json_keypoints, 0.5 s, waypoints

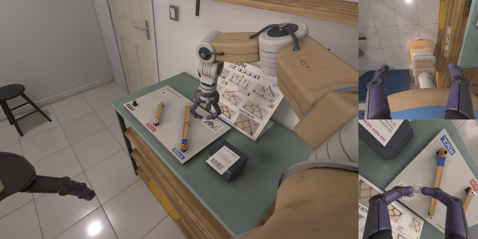R 437 -492 140, 0 0 -100, 71 70 0, 14, tips 0 -17 130, 0 14 131. L 282 48 351, -1 0 -100, 0 -100 0, 126, tips 0 75 146, 0 -74 147. Base. Head -40 42. Camera 82 -57 640, 57 -48 -67, -64 -77 0
{"right": {"points": [436.3, -492.0, 260.2, 424.3, -503.6, 140.1, 448.9, -479.5, 140.3], "thumb": [0.0, -17.4, 129.8], "index": [0.0, 13.6, 130.7]}, "left": {"points": [283.5, 47.7, 470.7, 282.6, -25.0, 350.4, 282.3, 121.1, 350.9], "thumb": [0.0, 74.5, 146.0], "index": [0.0, -74.0, 146.6]}, "base": [0.0, 0.0, 0.000], "head": [-0.699, 0.735]}

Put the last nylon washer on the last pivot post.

{"right": {"points": [436.8, -492.1, 260.1, 429.9, -498.7, 140.1, 444.2, -484.7, 140.2], "thumb": [0.0, -14.1, 128.1], "index": [0.0, 8.4, 128.1]}, "left": {"points": [284.1, 47.7, 470.6, 283.1, -25.0, 350.4, 282.8, 121.1, 350.9]}, "base": [68.5, 0.1, 0.002], "head": [-0.698, 0.735]}
